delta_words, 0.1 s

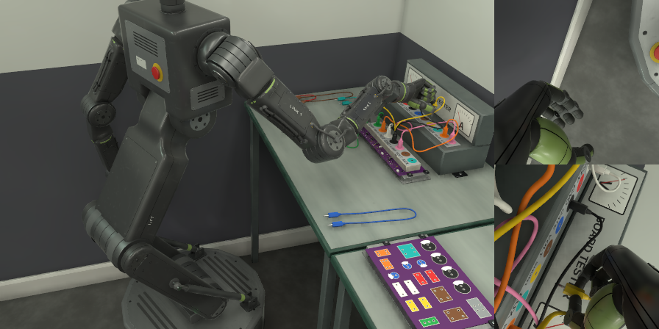R 577 724 1392, 89 34 -30, 31 2 95, 1, tips 18 35 106, 18 57 108, 6 45 63, -10 43 55, -22 42 51. L -523 1230 1412, -33 65 -68, 6 -71 -71, 36, tips 15 -21 124, 21 -72 126, 4 -73 125, -12 -73 122, -27 -75 109. Base. Camera 1668, 0 55 83, 100 1 0

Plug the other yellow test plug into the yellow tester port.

R down 2 tipaway 0 close 1t500505498i501495498m500499500r500500500l501499501 L right 0 tipaway 0 open 1t500500500i500500500m500499500r500500500l500499500
